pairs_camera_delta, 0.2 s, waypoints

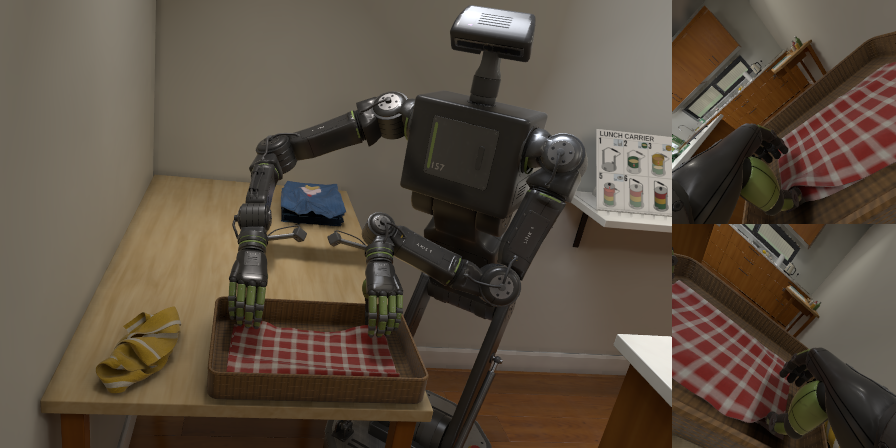R -171 194 1241, -10 99 12, 13 13 -98, 52, tips 15 13 124, 21 80 125, 4 80 125, -12 81 122, -28 83 109. L 75 217 1270, -10 99 10, -12 -11 99, 52, tips 15 -13 124, 21 -80 125, 4 -81 125, -13 -81 122, -28 -83 109. Base. Camera 722, 13 -92 -38

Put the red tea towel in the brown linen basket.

R: position x=-1 y=-3 z=+6 rotation rx=-0.2 ry=+0.0 rz=+0.0 grip=-1 thumb thumb_x=+0 thumb_y=-1 thumb_z=+0 index index_x=+0 index_y=+0 index_z=+0 middle middle_x=+0 middle_y=+0 middle_z=+0 ring ring_x=+0 ring_y=+0 ring_z=+0 little little_x=+0 little_y=+0 little_z=+0 | L: position x=-3 y=-6 z=+8 rotation rx=-1.0 ry=+3.4 rz=+1.3 grip=+1 thumb thumb_x=+0 thumb_y=+0 thumb_z=-1 index index_x=+0 index_y=+0 index_z=+0 middle middle_x=+0 middle_y=+1 middle_z=+1 ring ring_x=+0 ring_y=+1 ring_z=+0 little little_x=+0 little_y=+0 little_z=+0 | base forward=+0 left=+0 turn_left=+0.0
